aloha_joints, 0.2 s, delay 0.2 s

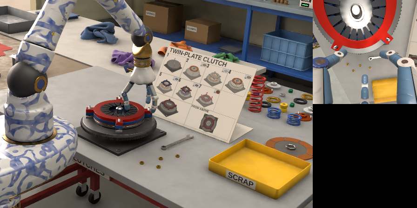R joints -8 28 -17 110 9 40 24, 503 -52 154, 5 -4 -100, 79 -61 6, 87, tips 0 -56 147, 42 24 147, -43 25 147. Torso joints 594. Base. Camera -721 -1141 822, 71 60 -37, 66 -75 6
[-0.142, 0.488, -0.292, 1.921, 0.153, 0.702, 0.427, 0.61, 0.000, -0.056, 0.147, 0.042, 0.024, 0.147, -0.043, 0.025, 0.147, 0.594, 0.000, 0.000, 0.000]

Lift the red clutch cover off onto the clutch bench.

[-0.320, 0.541, -0.330, 1.782, 0.137, 0.787, 0.720, 0.53, 0.000, -0.049, 0.147, 0.035, 0.021, 0.145, -0.035, 0.020, 0.145, 0.594, 0.000, 0.000, 0.000]
